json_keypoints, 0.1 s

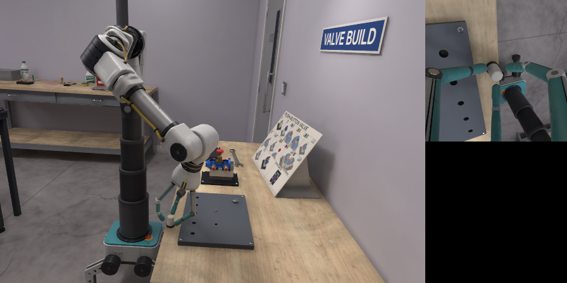R 291 -642 920, -28 19 -94, -77 53 34, 36, tips 0 -24 199, 21 12 200, -22 13 200. Base. Camera 395 -1433 1431, 1 95 -31, 100 1 6
{"arm": {"points": [324.8, -664.9, 1033.0, 312.9, -656.6, 910.6, 269.3, -626.6, 929.9], "thumb": [0.0, -24.1, 199.4], "index": [21.3, 12.1, 199.5], "middle": [-21.6, 12.6, 199.8]}, "base": [0.0, 0.0, 0.000]}

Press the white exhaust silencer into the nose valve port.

{"arm": {"points": [324.0, -664.8, 1031.7, 311.7, -656.2, 909.5, 269.1, -626.9, 928.3], "thumb": [0.0, -22.6, 199.4], "index": [19.8, 11.6, 199.5], "middle": [-20.1, 11.6, 199.8]}, "base": [0.0, 0.1, 0.000]}
